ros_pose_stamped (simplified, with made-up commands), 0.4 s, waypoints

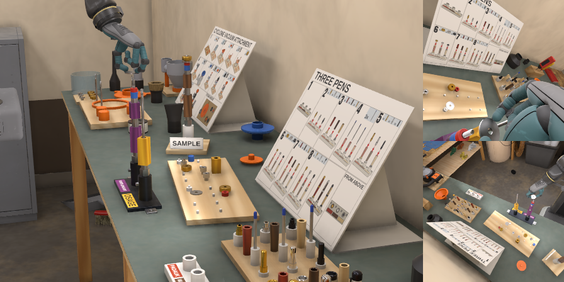R 412 -307 1051, 0 0 -100, 59 -81 0, 14, tips 15 20 91, 14 56 92, 6 37 53. Base. Camera 133 -1833 1339, 28 92 -28, 96 -29 -1
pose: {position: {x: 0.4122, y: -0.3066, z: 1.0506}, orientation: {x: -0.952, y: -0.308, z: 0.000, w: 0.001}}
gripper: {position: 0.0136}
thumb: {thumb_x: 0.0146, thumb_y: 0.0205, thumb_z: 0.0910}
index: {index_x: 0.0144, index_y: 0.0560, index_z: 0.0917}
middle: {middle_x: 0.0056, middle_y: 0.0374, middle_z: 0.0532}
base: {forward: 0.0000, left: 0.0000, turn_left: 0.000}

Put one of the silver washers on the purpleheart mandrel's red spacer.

pose: {position: {x: 0.4181, y: -0.3004, z: 1.0414}, orientation: {x: -0.952, y: -0.307, z: 0.000, w: 0.001}}
gripper: {position: 0.0000}
thumb: {thumb_x: 0.0141, thumb_y: 0.0246, thumb_z: 0.0887}
index: {index_x: 0.0154, index_y: 0.0507, index_z: 0.0897}
base: {forward: 0.0000, left: 0.0001, turn_left: 0.000}
